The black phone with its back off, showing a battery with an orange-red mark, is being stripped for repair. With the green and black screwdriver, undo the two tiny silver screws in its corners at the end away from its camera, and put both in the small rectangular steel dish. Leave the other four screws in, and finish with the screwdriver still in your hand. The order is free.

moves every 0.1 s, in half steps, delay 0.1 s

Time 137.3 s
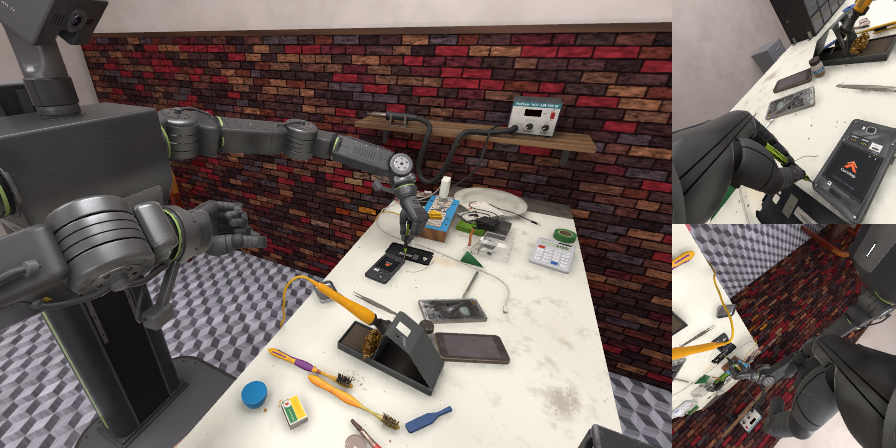C529 R474560350588524540454529584016t514520591i514559592m505537562r492534556l482533550e383553279 L549619448490599486445506583000t517471604i514455606m505462553r492466548l483468545e472559484

L491500505499402498500
L491500500496406497500e474454539
L489500497496412497500e485466522
L488502495496410497500e491484512
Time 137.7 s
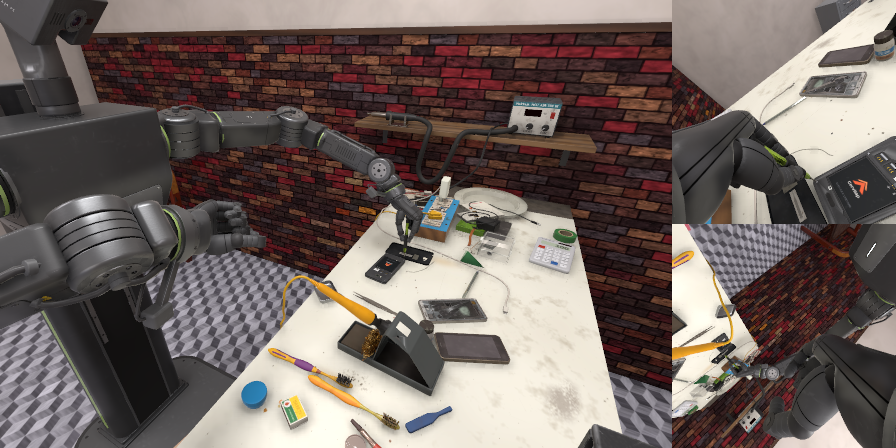C529 R474560350588524540454529584016t514520591i514559592m505537562r492534556l482533550e383553279 L549619449498599484410505544000t517471604i514455606m505462553r492466548l483468545e465552495

L490502499496402497500
L493500499498388496500
L496500497500378496500
L495500496500372496500
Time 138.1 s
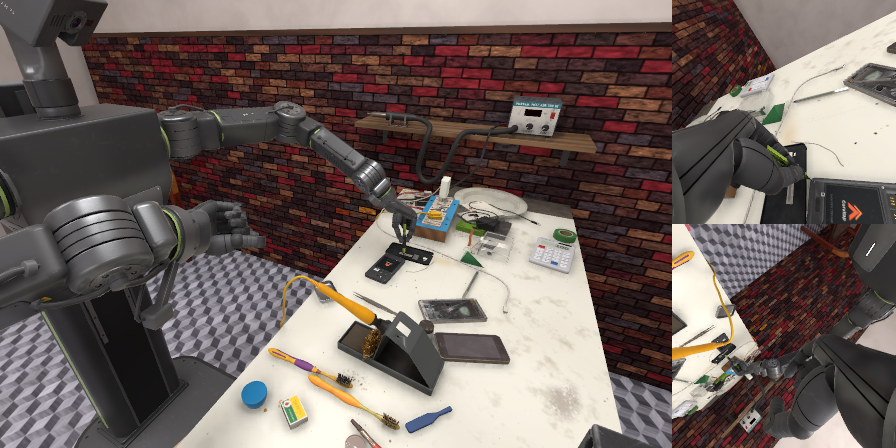C529 R474560350588524540454529584016t514520591i514559592m505537562r492534556l482533550e383553279 L547619449506598484400505492000t517471604i514455606m505462553r492466548l483468545e464551496

L494500494500370496500e555508420
L493500495501374497500e561500403
L492502493502386499500e564478388
L493500495503408501500e556460393
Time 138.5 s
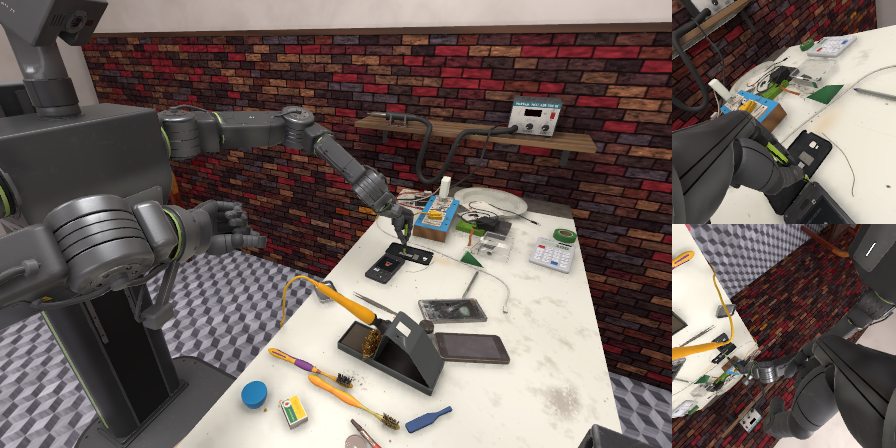C529 R474560350588524540454529584016t514520591i514559592m505537562r492534556l482533550e383553279 L547619448517598491430505429000t517471604i514455606m505462553r492466548l483468545e472552486

L496496497504442500500e534462425
L498492501504476498500
L499490503502510499500
L500488504500544500500
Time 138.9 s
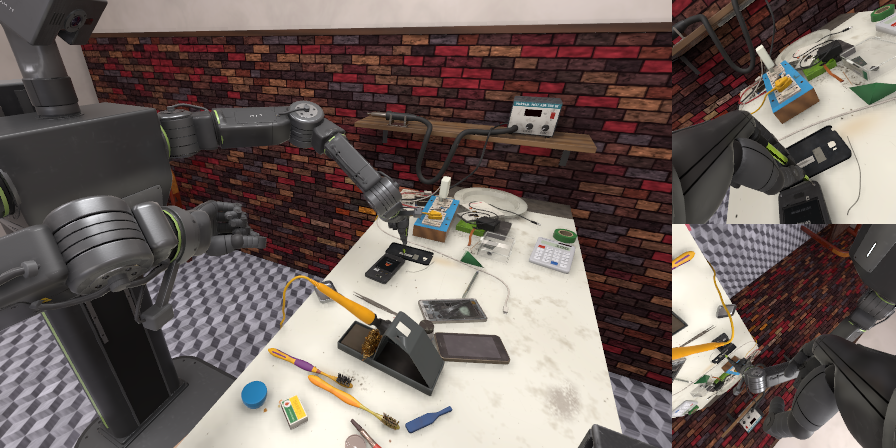C529 R474560350588524540454528584016t514520591i514559592m505537562r492534556l482533550e383553279 L546619448519598499463506407000t517471604i514455606m505462553r492466548l483468545e478547473

L501490506500582500500
L503494505500614500500
L503496505502634499500
L502498504502638499500
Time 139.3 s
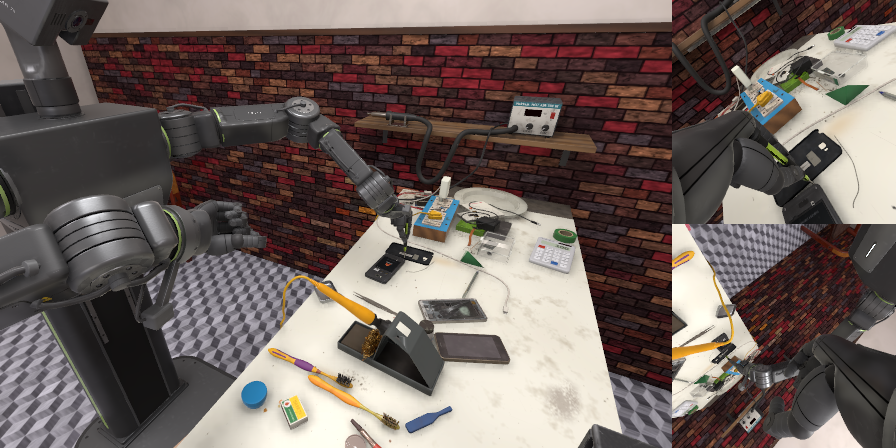C529 R474560350588524540454529584016t514520591i514559592m505537562r492534556l482533550e382553279 L547618448517598493433506426000t517471604i514454606m505462553r492466548l483468545e474545483

L503496501500630500500
L503496501499620498500
L504496500497608499500
Re503500501 L505494502498596496500e494512506
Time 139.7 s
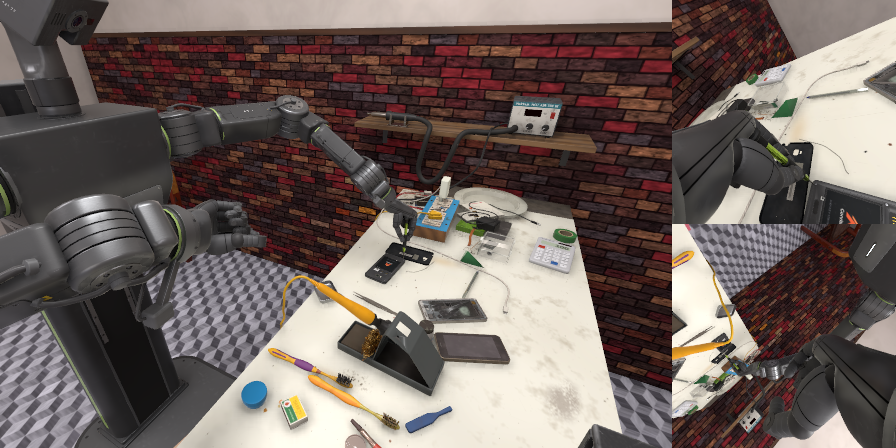C529 R474560350588524540454529584016t514520591i514559592m505537562r492534556l482533550e383553279 L547618448506599485401505491000t517471604i514454606m505462553r492466548l483468545e466546495

L509492500497586495500
L508492498497584495500e509548486
L507492496498596496500e525560466
L503494494497608499500
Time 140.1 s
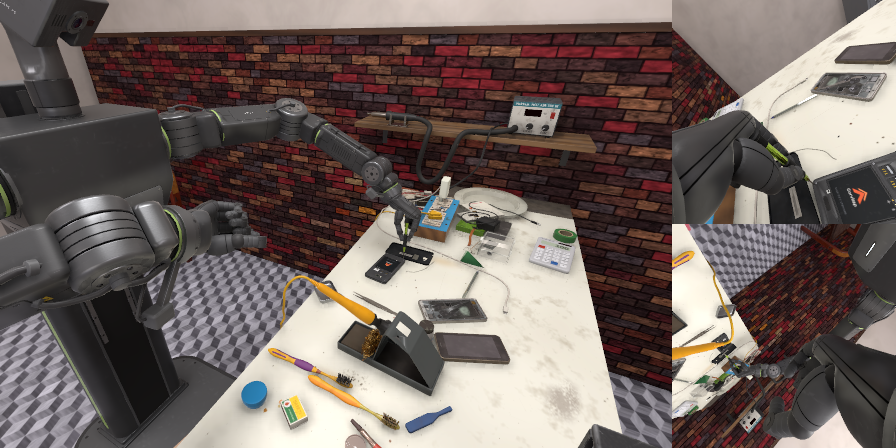C529 R474560350588524540454529584016t514520591i514559592m505537562r492534556l482533550e383553279 L548618449498599484409505541000t517471604i514454606m505462553r492466548l483468545e465549495

L501496493496602497500
L499500489495582498500
L496502493496550497500
L495502496
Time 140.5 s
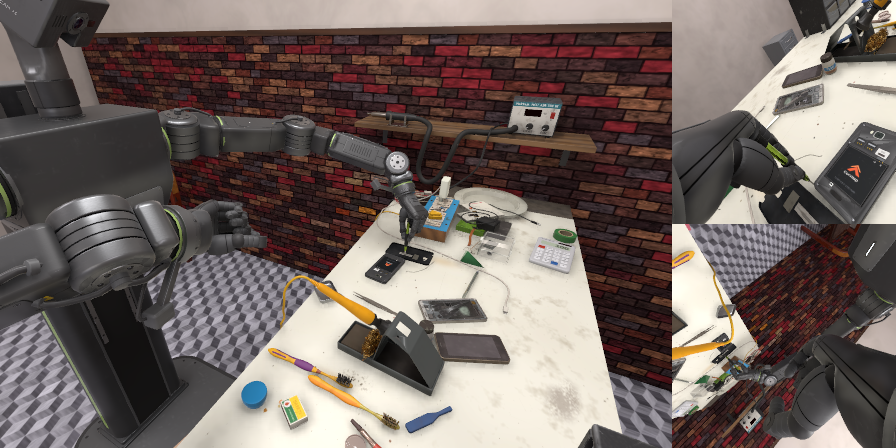C529 R474560350588524540454529584016t514520591i514559592m505537562r492534556l482533550e383553279 L549618448490598486444506583000t517471604i514454606m505462553r492466548l483468545e472558485

L496504500
L496504500
L497504499
hold
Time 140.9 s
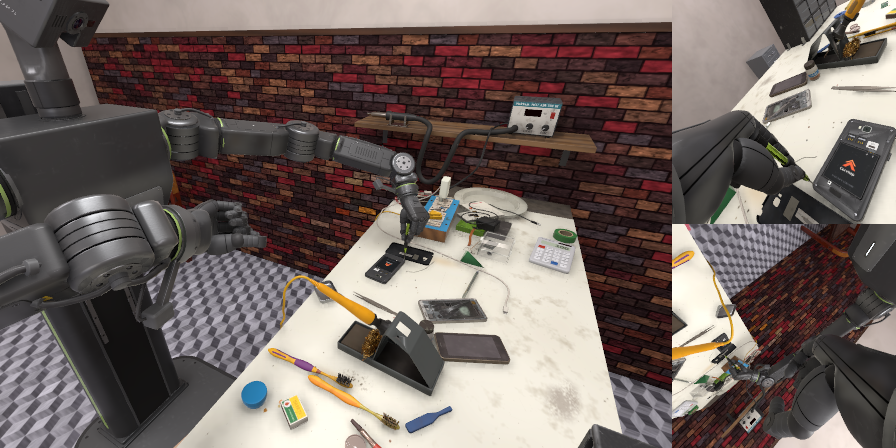C529 R474560350588524540454529584016t514520591i514559592m505537562r492534556l482533550e383553279 L549619448489598486453507588000t517471604i514454606m505462553r492466548l483468545e474560481

hold
hold
hold
L497500499500498500500
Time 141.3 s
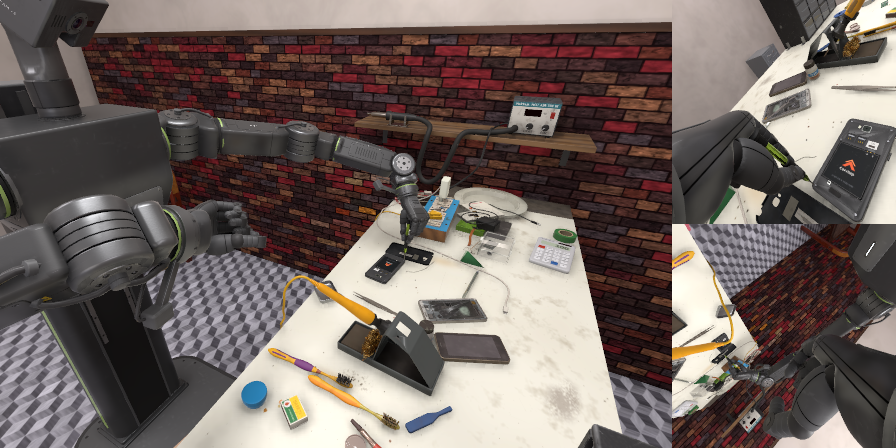C529 R474560350588524540454529584016t514520591i514559592m505537562r492534556l482533550e383553279 L549619447489598486453507588000t517471604i514455606m505462553r492466548l483468545e474560480

L496500502500476500500
L495500503500450500500
L494500506500422500500
L492500507500404500500
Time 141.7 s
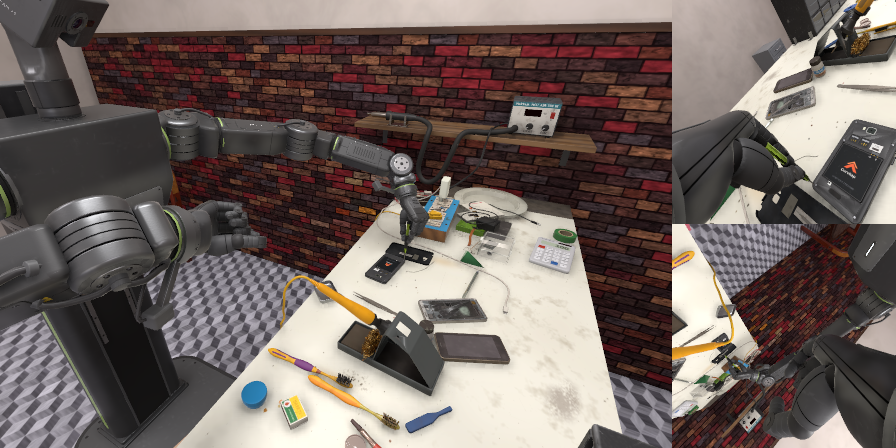C529 R474560350588524540454529584016t514520591i514559592m505537562r492534556l482533550e383553279 L549619448490598486444506583000t517471604i514455606m505462553r492466548l483468545e472559484

L491500505499400498500e462456559
L491500500496404497500e474454539
L489500497495412496500e483466523
L488502495496410497500e488490511
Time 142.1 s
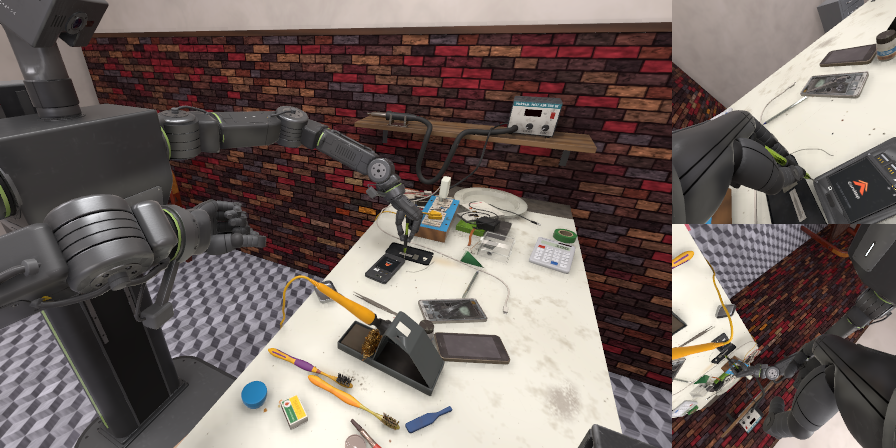C529 R474560350588524540454529584016t514520591i514559592m505537562r492534556l482533550e383553279 L549619449498599484410505543000t517471604i514454606m505462553r492466548l483468545e465552495

L489502497496400497500e498502501
L492500498498388496500
L496500497500378496500
L495500496500372496500
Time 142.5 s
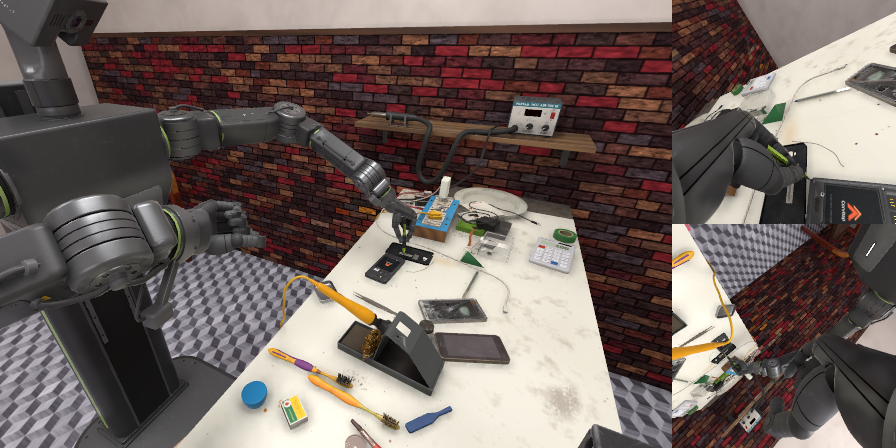C529 R474560350588524540454529584016t514520591i514559592m505537562r492534556l482533550e383553279 L547619449507598483401505490000t517471604i514455606m505462553r492466548l483468545e464551496

L495500496500370496500
L492500493501376497500e557512408
L491502491502390499500e559476395
L492500493503412501500e555452395
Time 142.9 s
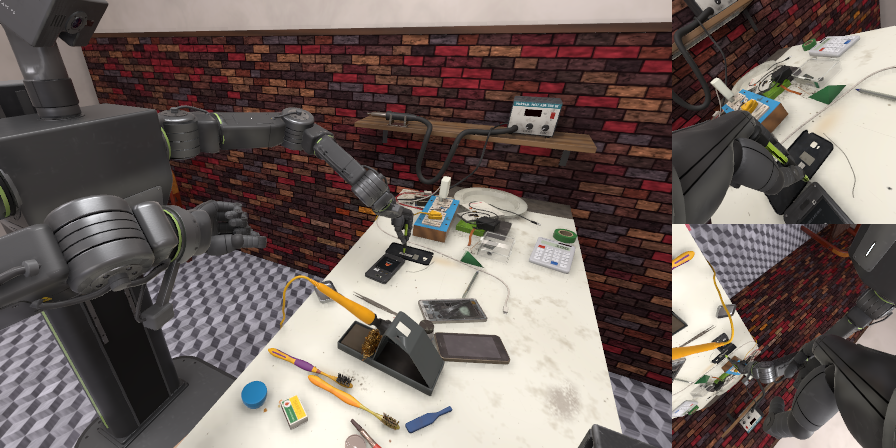C529 R474560350588524540454529584016t514520591i514559592m505537562r492534556l482533550e383553279 L547619448518598491431506428000t517471604i514455606m505462553r492466548l483468545e471553486

L496496497503444501500e540450422
L499492503502476499500
L500490504502508499500
L500488504502538499500
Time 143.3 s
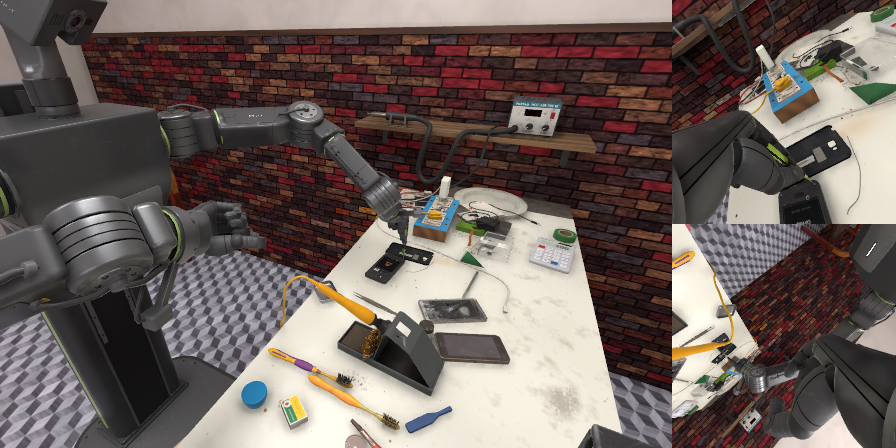C529 R474560350588524540454528584016t514520591i514559592m505537562r492534556l482533550e383552279 L546619448519598499463506407000t517471604i514454606m505462553r492466548l483468545e478547473

L501490506502578499500
L503494505500612500500
L503496505500634500500
L504496503500640500500
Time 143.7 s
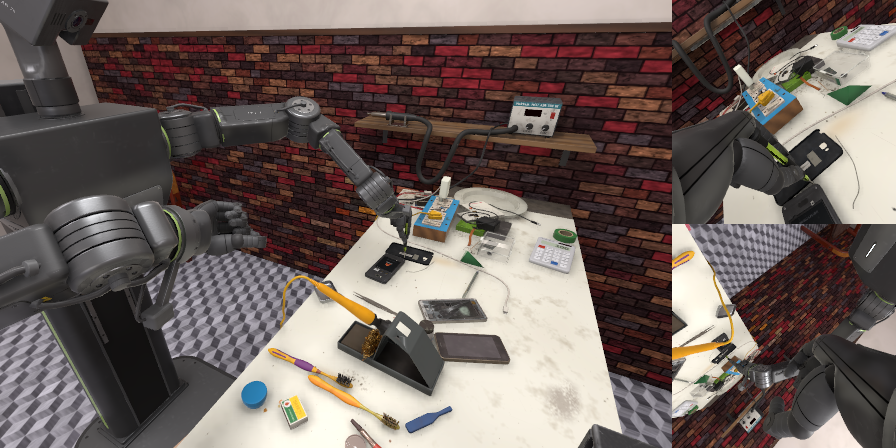C529 R474560350588524540454529584016t514520591i514559592m505537562r492534556l482533550e382552279 L547618448518598493434507425000t517471604i514454606m505462553r492466548l483468545e474545482

L503496501500632500500
L503498501499620498500
L503496501498608496500
Re504502503 L505494502498596496500e495512507
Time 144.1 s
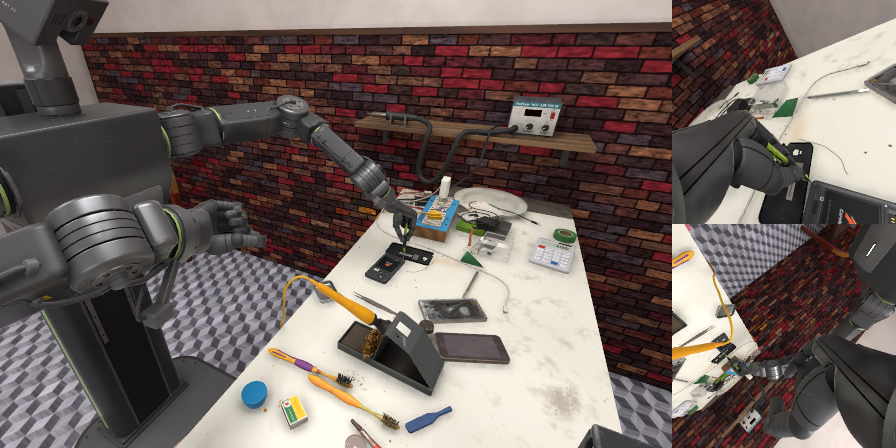C529 R474560350588524540454529584016t514520591i514559592m505537562r492534556l482533550e383552279 L547619448506599484401505490000t517471604i514454606m505462553r492466548l483468545e466546495

L507492501497586495500
L509492500498582496500e509546486
L507494496498594496500e520558469
L503496494499608498500
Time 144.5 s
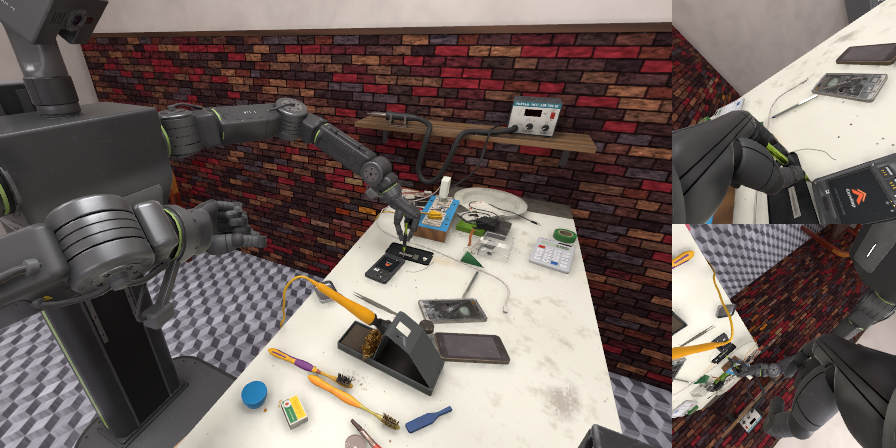C529 R474560350588524540454529584016t514520591i514559592m505537562r492534556l482533550e383552279 L548618449498599483409505540000t517471604i514454606m505462553r492466548l483468545e465549495

L500496491496604497500
L500498491495586498500
L498500492496554497500
L495504496
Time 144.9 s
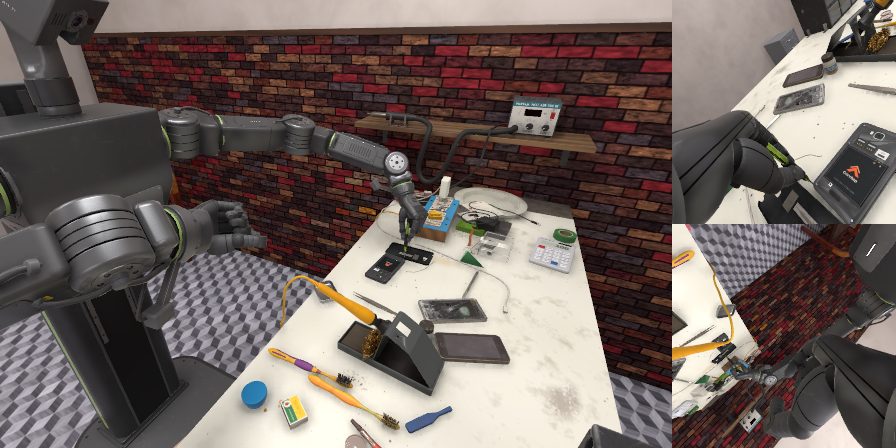C529 R474560350588524540454529584016t514520591i514559592m505537562r492534556l482533550e383553279 L549618448490598486444506582000t517471604i514454606m505462553r492466548l483468545e471558485

L495504498
L496504500
hold
L497502499
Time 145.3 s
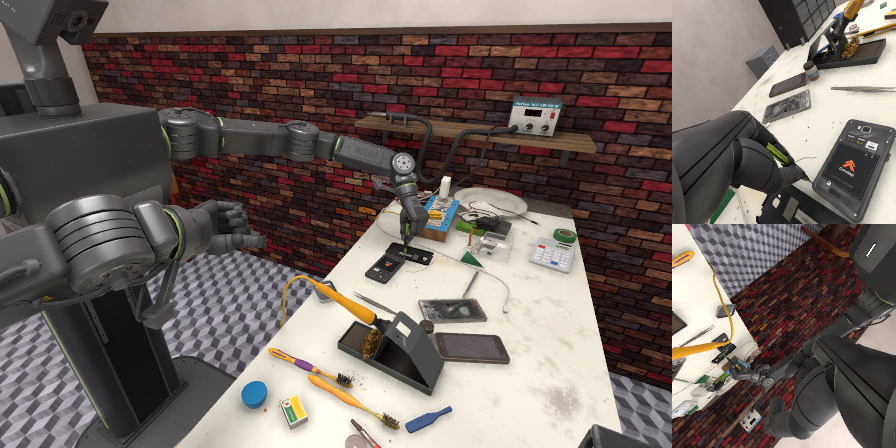C529 R474560350588524540454529584016t514520591i514559592m505537562r492534556l482533550e383553279 L549619447489598486454507588000t517471604i514454606m505462553r492466548l483468545e474560480

hold
hold
hold
hold
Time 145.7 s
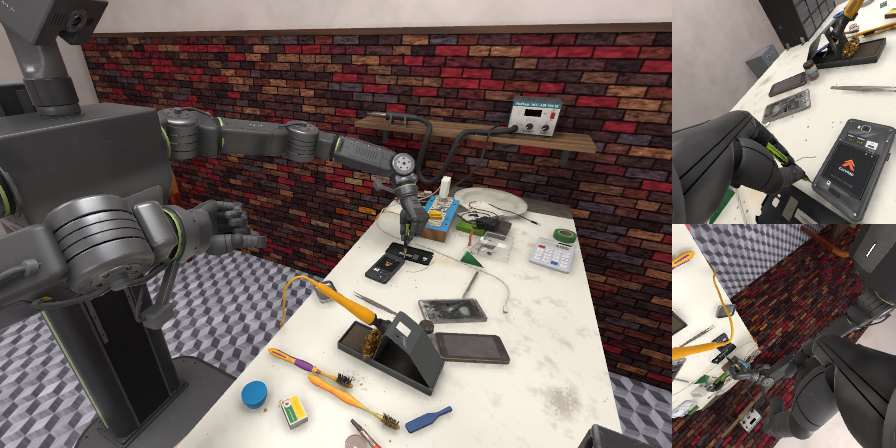C529 R474560350588524540454529584016t514520591i514559592m505537562r492534556l482533550e383553279 L549619447489598486454507588000t517471604i514455606m505462553r492466548l483468545e474560480

hold
L498500501500476500500
L497500504500450500500
L495500507500420500500
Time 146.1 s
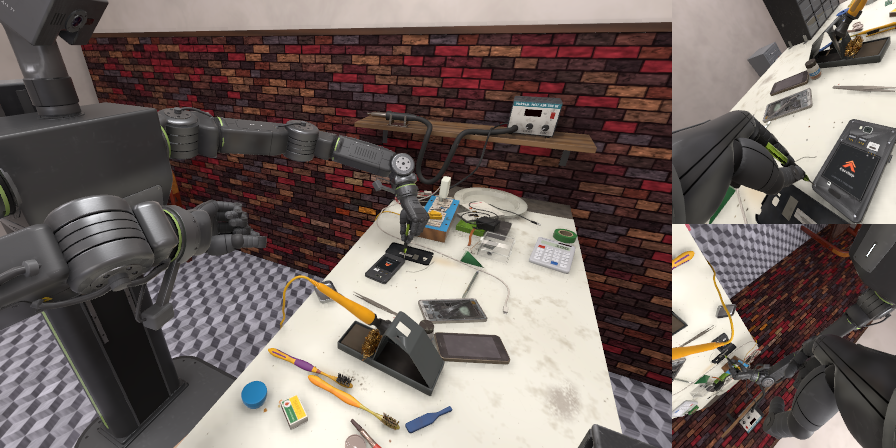C529 R474560350588524540454529584016t514520591i514559592m505537562r492534556l482533550e383553279 L549619447489598486449507586000t517471604i514455606m505462553r492466548l483468545e473560481

L492500507500402500500
L490500503497398499500
L490500499496404497500e475454538
L489500497496412497500e486466521
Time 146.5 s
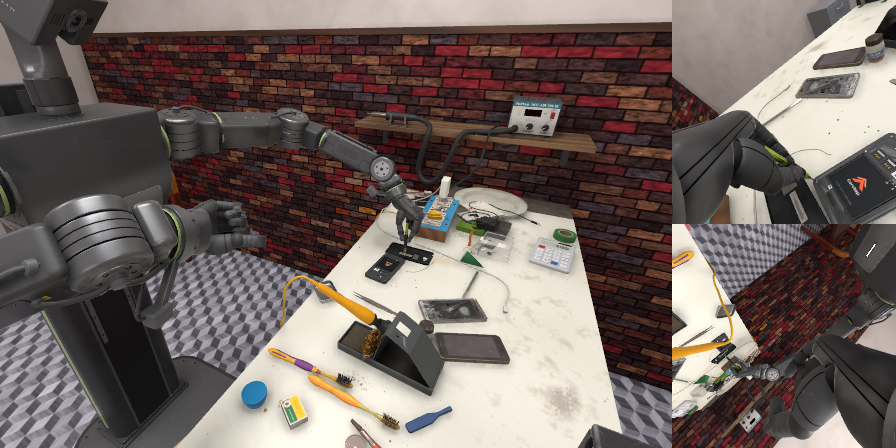C529 R474560350588524540454529584016t514520591i514559592m505537562r492534556l482533550e383553279 L549619449497599484413505548000t517471604i514455606m505462553r492466548l483468545e466554494

L488502495496412497500e493486508
L490502499496400497500
L493500499498388496500
L495500498500378496500
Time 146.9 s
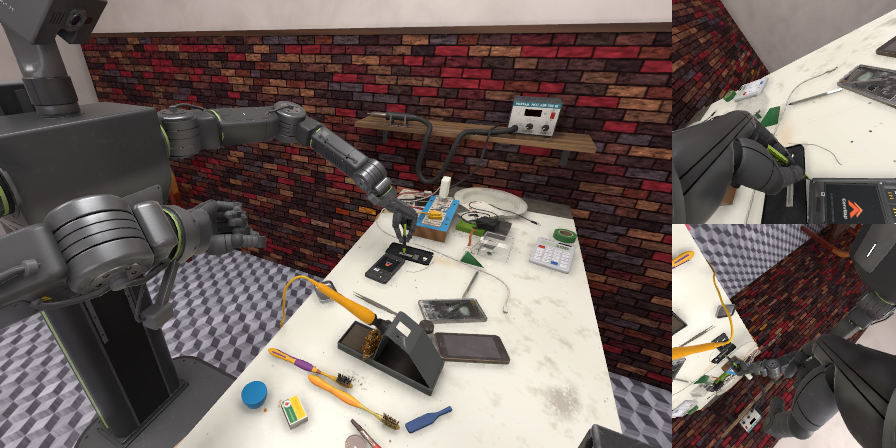C529 R474560350588524540454529584016t514520591i514559592m505537562r492534556l482533550e383553279 L547619449505598483400505499000t517471604i514455606m505462553r492466548l483468545e464550497

L495500496500372496500e546514439
L494500494500370496500e556508419
L492500493501376497500e563502402
L492502493502388499500e564480391
